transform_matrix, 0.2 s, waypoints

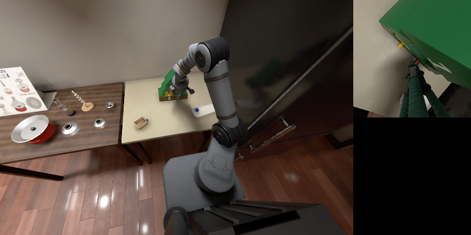R 617 28 872, 28 -1 -96, 96 -5 28, 7. Camera 8 156 1541, 54 -10 -84, -18 -98 0
matrix: 0.050 0.959 0.278 0.617 0.999 -0.048 -0.012 0.028 0.002 0.279 -0.960 0.872; gripper: 0.007

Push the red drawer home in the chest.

matrix: 0.050 0.957 0.287 0.610 0.999 -0.048 -0.014 0.028 0.001 0.287 -0.958 0.873; gripper: 0.046
